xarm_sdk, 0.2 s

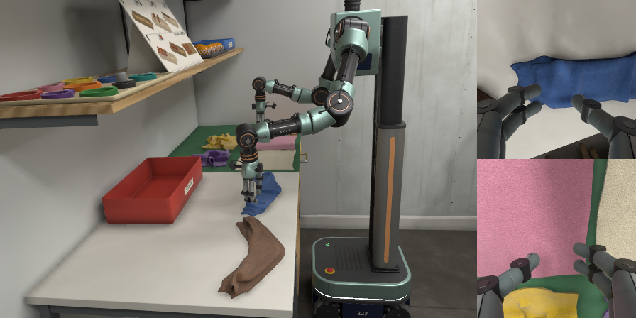R 483 -233 107, 0 0 -100, -1 100 0, 40, tips 0 -29 146, 12 28 147, -12 28 147. L 426 515 55, -6 -16 -99, -31 -94 17, 36, tips 0 27 145, 12 -26 146, -12 -26 146. Base. Camera 234 1766 630, 18 -93 -32, -98 -17 -7
right.set_servo_cartesian([482.7, -233.0, 107.1, -180.0, 0.0, -179.5])
right.set_gripper_position(267)
right.move_thumb(0.0, -28.8, 145.6)
right.move_index(11.5, 27.7, 146.7)
right.move_middle(-11.5, 28.1, 146.5)
left.set_servo_cartesian([426.1, 515.0, 55.5, 170.3, 0.1, -18.4])
left.set_gripper_position(241)
left.move_thumb(0.0, 27.0, 145.2)
left.move_index(11.5, -26.2, 146.3)
left.move_middle(-11.5, -25.6, 146.5)
base.move(0.0, 0.0, 0.0)

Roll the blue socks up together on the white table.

right.set_servo_cartesian([482.7, -233.2, 107.1, -180.0, 0.0, -179.5])
right.set_gripper_position(266)
right.move_thumb(0.0, -28.9, 145.6)
right.move_index(11.5, 27.6, 146.4)
right.move_middle(-11.5, 27.5, 146.2)
left.set_servo_cartesian([430.0, 518.7, 50.4, 171.2, 0.2, -18.2])
left.set_gripper_position(196)
left.move_thumb(0.0, 23.0, 145.2)
left.move_index(11.5, -22.3, 146.3)
left.move_middle(-11.5, -21.0, 146.4)
base.move(0.0, -0.1, 0.0)
